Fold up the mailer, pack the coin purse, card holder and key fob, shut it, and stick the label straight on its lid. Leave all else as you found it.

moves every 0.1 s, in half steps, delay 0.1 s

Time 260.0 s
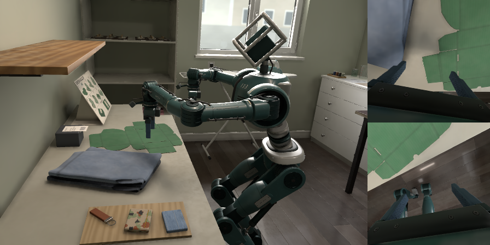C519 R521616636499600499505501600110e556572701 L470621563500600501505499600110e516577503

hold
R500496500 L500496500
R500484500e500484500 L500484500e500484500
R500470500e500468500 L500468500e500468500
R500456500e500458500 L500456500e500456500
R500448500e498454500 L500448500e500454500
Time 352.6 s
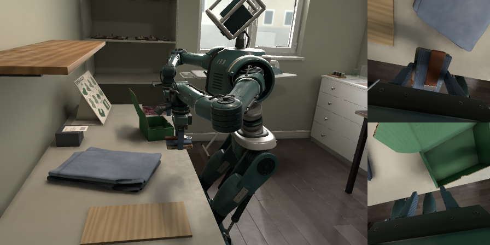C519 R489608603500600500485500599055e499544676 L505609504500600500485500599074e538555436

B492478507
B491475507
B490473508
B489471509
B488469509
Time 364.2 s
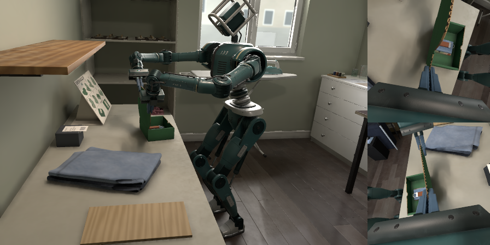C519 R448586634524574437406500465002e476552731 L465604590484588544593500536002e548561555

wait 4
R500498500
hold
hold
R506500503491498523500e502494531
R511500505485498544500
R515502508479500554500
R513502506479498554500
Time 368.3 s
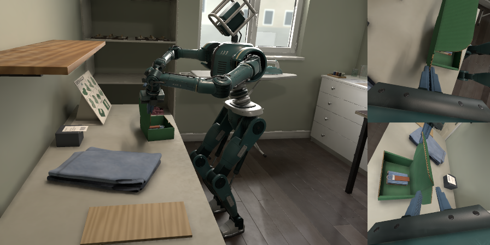C519 R450590656478566429426441468035e488545766 L465604590484588544593500536002e548561555

R456518527530508449500e473484456 Le500502500
R456520529532508448500
R456520529532508448495
R463522520530508451500
R473524509527506457500
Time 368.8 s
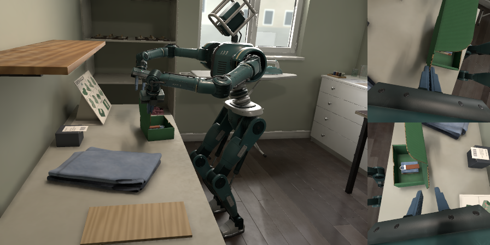C519 R439595663510587451407490463030e480543751 L465604590484588544593500536002e548561556

R489526489519504472500
R504528468
R513532455e492504469
R516532450500500502470
R512520465
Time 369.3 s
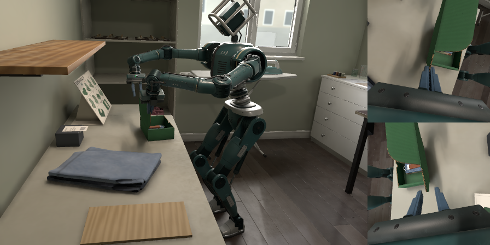C519 R441602653517588456407500464025e476545737 L465604590484588544593500536002e548561556

R506510487
hold
hold
hold
hold
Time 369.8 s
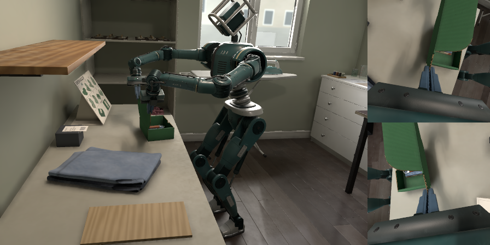C519 R441603652517588456407500464002e476546736 L465604590484588544593500536002e548561555

hold
R508498501500524500500 L505500505500476502500
R514498502500546500500 L513500508500454502500
R520498500498554500500 L517500512500446500500
R518498500498556500500e508472531 L515500512500446500500e535496478
R518498498500556500500 L512502514500444500500e528492481
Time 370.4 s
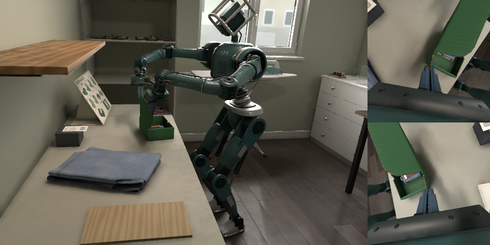C519 R445603653497588453400499506002e478542745 L468604592466588533570501571002e557562550

R519496494500556498500 L512500516500444500500e520494488
R519498492498556498500 L510500517500446500500e509496495
R519498490498554498500 L506502517500446500500
R519498490500554498500 L506502519500446500500
R518498488500554498500 L506502519500446500500
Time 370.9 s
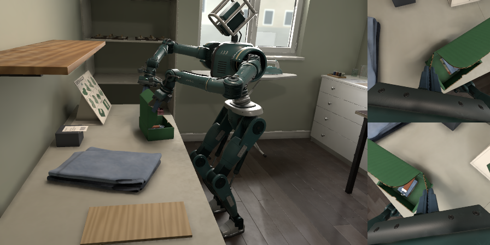C519 R449603652476588460414499550002e478534744 L471604596455588515531500595002e559561549

R516500486498554500500 L504502521500446502500
R516500484498554500500 L501502522498446504500
R516500484496554502500e492494451 L501504522497446506500
R518502484496554503500e492496449 L501504522499448508500
R522504485493552507500e493504445 L505506525498448514500
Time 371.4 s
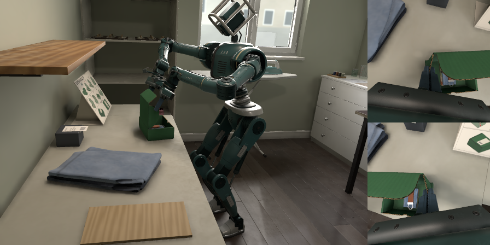C519 R454603649453585478455498589002e476532733 L472604601451587488475499597002e552564554

R526508487488548513500e494508449 L509510523494452519500
R533516496483532524500 L517520522490468533500
R538524503482514534500 L528528519485484542500
R541528507481502542500 L536534516480496550500e524542501
R543532509482496546500 L537538514476504549500
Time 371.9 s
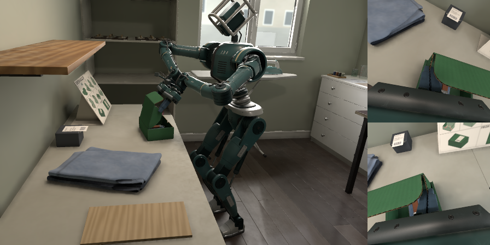C519 R461608650427565479474502597002e475539722 L478609606432567469455496589002e552572557

R539536509484490548500e501564460 L535542512474508549500e516528504
R535540508484488548500e507582463 L531546512474508547500e529552512
R532544506484490550500e515608474 L525550511474508549500e530568522
R528542503484494548500e522616485 L523550511474504547514e521564529
R520526500488494529500e519574494 L513534508483504528500e506534521
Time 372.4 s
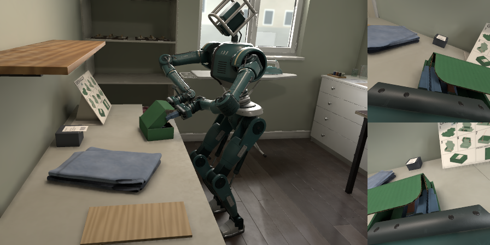C519 R469619653408522468468503595002e478564714 L486620608410522463462496592008e559586560

L503512504493502509500
R502502500500498502500
hold
hold
L508498503
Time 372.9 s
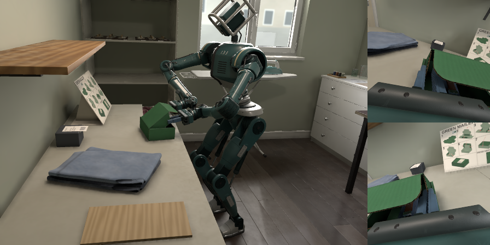C519 R470620653407517466466503594002e479567714 L486622609409517463462497593016e559587561

L544490517
L581480534500500500540e515518506
L583462544500500500540e519526510
L563442544500500500540e528540517
L533428540500500500533e529546526
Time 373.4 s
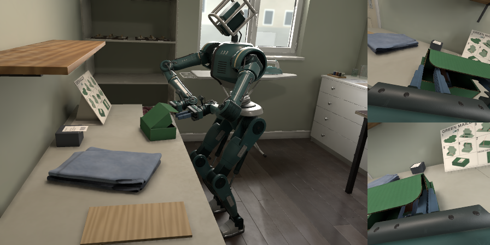C519 R470620653408518466466503594002e479567714 L502614617408518464463497593036e564593563

L510422537496502498500e517540530
L486438533482518480500e493504509
L472462529469536460500e470464482
L465480524462546449500e457440471
L463490524462546447500e451432474
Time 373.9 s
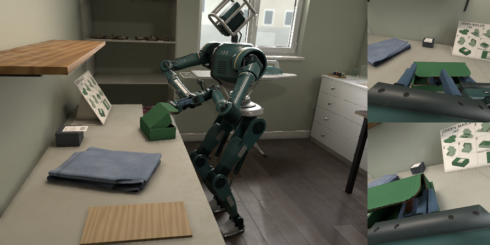C519 R470620653408518466466503594002e479567714 L499600625409535479486522597060e561591563

L461496524462546447500e446430481
L461496524462546447500e443428491
L461496524462548447500e439426503
L463494524462548447500
L463496524462546445500
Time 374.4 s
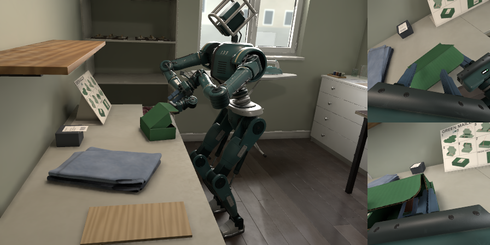C519 R470620653408518466466503594002e479567714 L488598632430571495543547577060e545571562

L463496524462546445500
L465500524462546447500
L471506521464544449500
L482520516474532463500
L490536513486518480500
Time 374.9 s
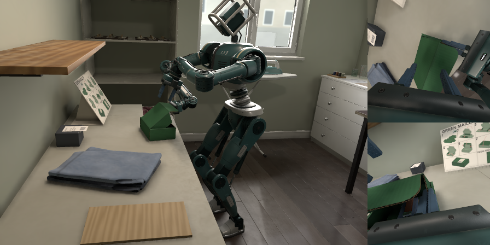C519 R470620653408518466466502594002e479567714 L479601638467594489587535536060e529558575

L501554506495508493500
L507560505
L506540503500500500500
L504516500
hold
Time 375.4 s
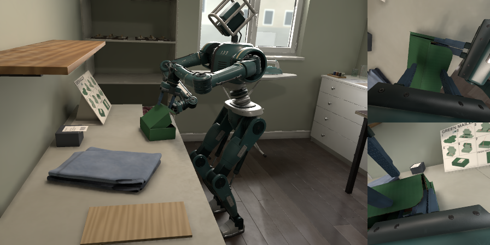C519 R470620653408518466466502594002e479567714 L480610639468594488588534533060e529563577

hold
R500498500500500500514
hold
hold
hold
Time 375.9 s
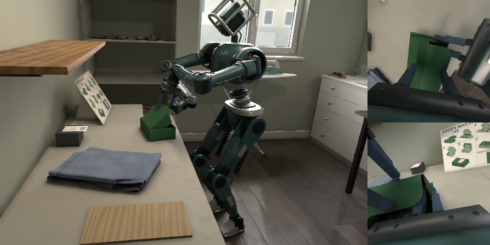C519 R470620653408518466466502594016e479567714 L480610638468594488588534533060e529563577

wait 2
R508500503
R542492515e510532517
R571486531502496500524e515550540
R543488541515478494500e504512587
R497494542527456489500e490450634
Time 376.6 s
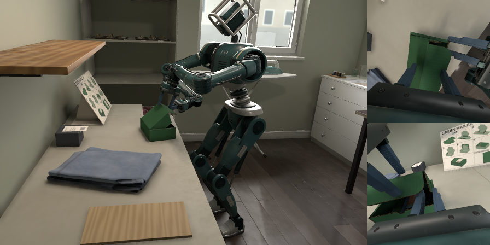C519 R479618659413524458456497590033e480572724 L480610638468594488588534533060e529563577

R467498540534444488500e489394644
R457502539538442486500
R466502528530458487500e518408603
R484502514513480493500e527484574
Re530534556
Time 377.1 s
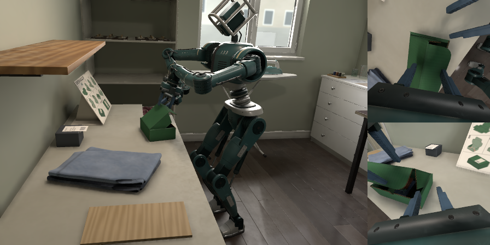C519 R472618666434542438427485567040e481551754 L480610638468594488588534533060e529563577

Re530546548
Re531546542
Re532544538
Re532542534
Re533540530
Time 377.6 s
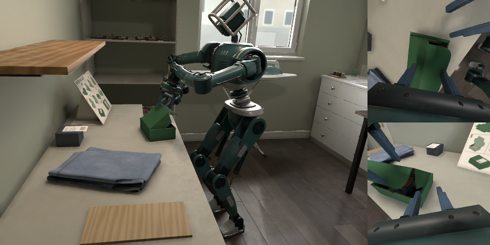C519 R472618666434543438427485567040e490563765 L480610638468594488588534533060e529563577

R500498502e533538526
Re533538524
Re534538520
Re534538516
R498500500500502500500e533536514
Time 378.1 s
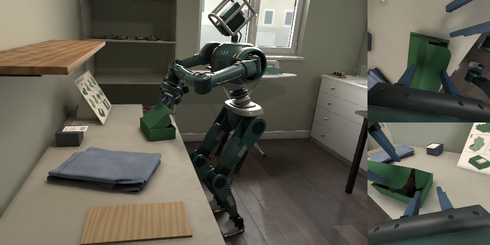C519 R472618666434543438427485566040e498573771 L480610638468594488588534533060e529563577

Re533536512
R500500500e535536512
Re535534510
R500500500e535534508
Re537536507
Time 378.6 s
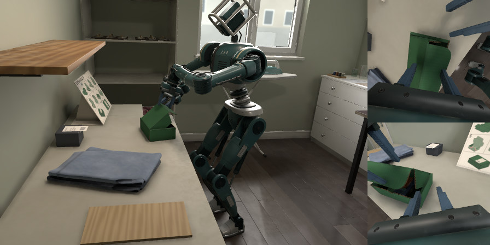C519 R472618666434543438427485567040e508582774 L480610638468594488588534533060e529563577

Re540536505
Re542536503
R500500502e544538499
Re547540498
Re549540494
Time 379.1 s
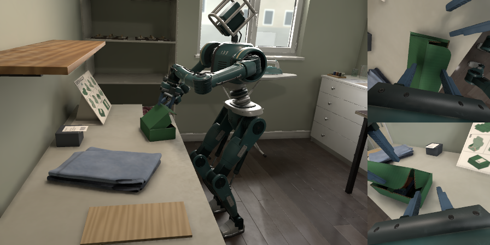C519 R472618666435543438427485566040e519592775 L480610638468594488588534533060e529563577

R498500500498502500500e552540490
Re552538486
Re554538482
R500500502502500500540e551536482
R489504505513484495540e487490507
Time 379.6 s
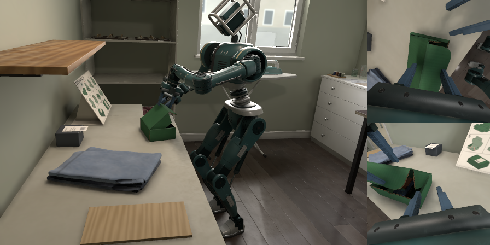C519 R472619666436544437426485565046e533602771 L480610638468594488588534533060e529563577

R475506507523462491540
R465506508530450487535
R470510498534450486500
R476510485536450484500e410446475
R479514473538444482500e420476446
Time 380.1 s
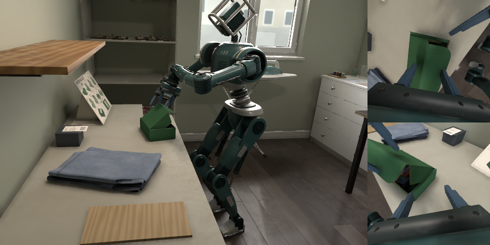C519 R464621665472569434404482522085e508583773 L480610638468594488588534533060e529563577

R482516464541436481500
R483518458543432481500
R485518456545430481500
R491522461534446484500
R502530470517474492500
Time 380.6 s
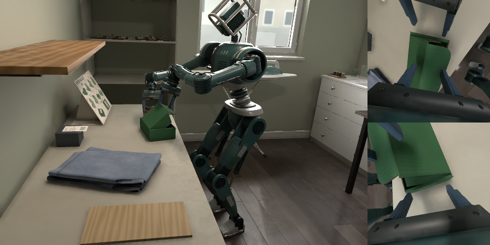C519 R460625655514589457406499467085e487580745 L480610638468594488588534533060e529563577

R506538485
R505534495
R500524500 L496508500
L492522497
L488532497
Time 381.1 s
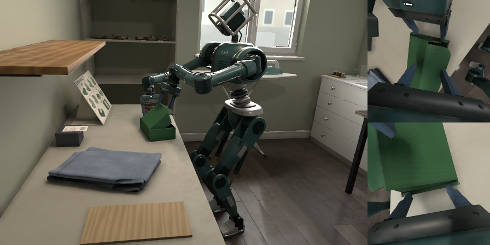C519 R461630653516590459407500464085e487582742 L480612638468594488588534533060e529564577

L487532494
L483526494
L479522491
L479520491
L479520491
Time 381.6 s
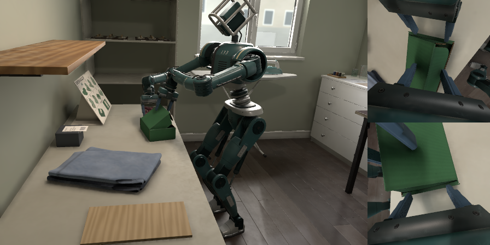C519 R461630653516589458407500464085e487582742 L476618637468594488588534533060e530566578

L483520494
L490524497
L500528500
L504530500
L512528503501500494508
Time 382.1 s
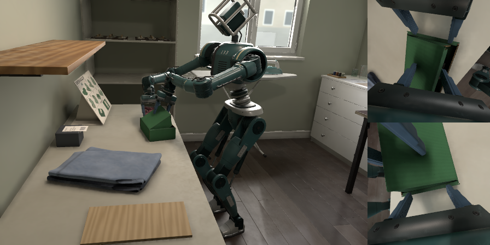C519 R461630653516589458407500464085e487582742 L475624637468594488588535533060e530569578

L517518506504500486500
L523508507509500479508
L527506509511500473500
L525508509510500471500
L521508509509500473500
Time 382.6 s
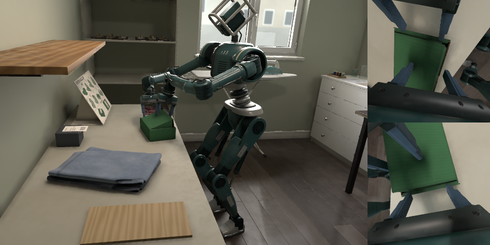C519 R461630653517589458407500464085e487582742 L480626638484599494592517536075e531571579

L515512508509502477500
L513518506506502481500
L511522505506500485500
L508524503503500490500
L504522500503500494500
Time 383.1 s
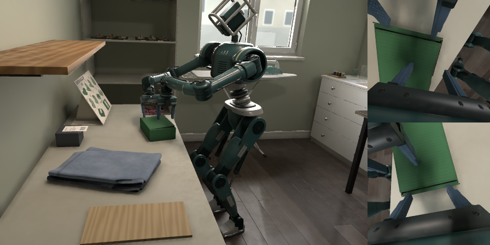C519 R461630653517589458407500464085e487582742 L483630639499600500593502536075e531573581

L502518500500500496500
L502514500
hold
hold
hold
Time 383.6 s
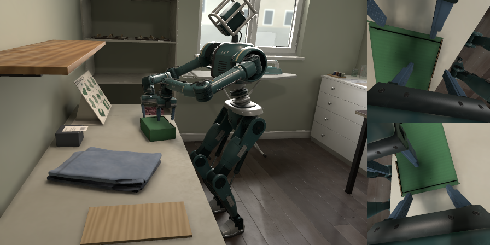C519 R461630653517589458407500464085e487582742 L482631639498600499593502536075e531574581

R502476504502500502460 L504470498500500496460e495480493
R507438509504506500460 L509430493502496496460e494462481
R521428525508530499460 L525422477502476498460
R539452545515554494460 L549448460500452498465
R547474558519566490461 L563470447500436498500
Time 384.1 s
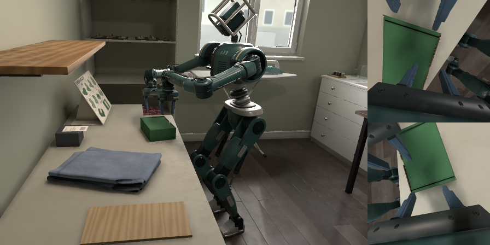C519 R467618660508592463401505490053e487578749 L490617633499600500582501557041e533568574

R551480561521568490500 L572482440500430498500
R553482563521568490500 L576488437500428500500
R553484563521570490500 L578488437500426500500
R553484563520570488500 L578488437500426498500
R553484563520570488500 L578488437498428498500
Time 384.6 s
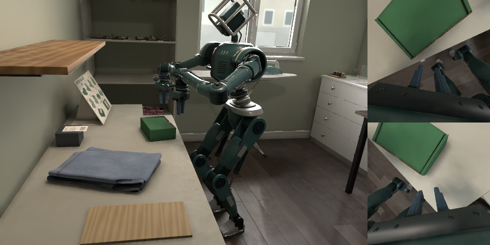C519 R481613677497598479416509553028e491575760 L510614617500600500529500596028e551570557

R553486563522570488500 L576486437498428500500
R553486563522568488500 L576486437500426500500
R553484563522568488500e506486519 L576488437500426500500e597476451
R551484561521564490500 L571488442500434498500
R532490538513542493500 L545492463500458498500
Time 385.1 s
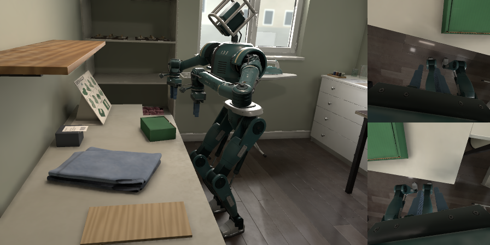C519 R495609693498600499461500592028e494572766 L530610601500600500467500594028e575566544

L516498488
R500502502502502498500
hold
hold
B501500500
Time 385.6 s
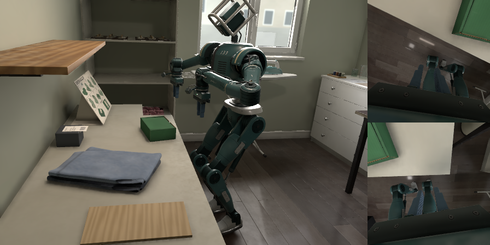C519 R495609694499600500464500593028e494572766 L531610601500600500464500593028e578565543

R500500500 B509500500
B523500500
B539500500
R496502498500500498500 B550500500
R498502500 B555500500
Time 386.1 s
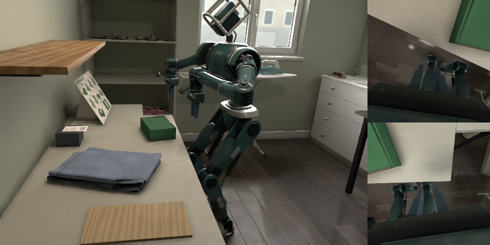C519 R479609687500600500464500593028e480572761 L514610594500600500465500594028e565565538

B554500500
L502500500 B546500500
B533500500
B516500500
hold
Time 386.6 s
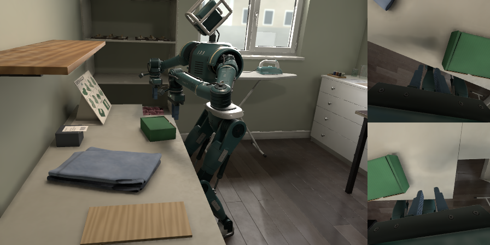C519 R461609681500600500464500593028e460572754 L497610588500600500465500594028e545565530

hold
hold
hold
hold
hold
